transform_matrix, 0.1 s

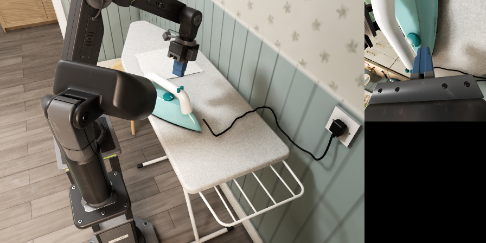R 356 70 1027, -31 -15 -94, 85 41 -34, 0. Camera 37 -702 1599, 28 66 -70, 92 -39 0
matrix: -0.432 0.847 -0.310 0.356 0.902 0.405 -0.150 0.070 -0.002 -0.344 -0.939 1.027; gripper: 0.000

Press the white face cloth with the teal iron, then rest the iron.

matrix: -0.433 0.847 -0.309 0.351 0.901 0.407 -0.149 0.070 0.000 -0.343 -0.939 1.024
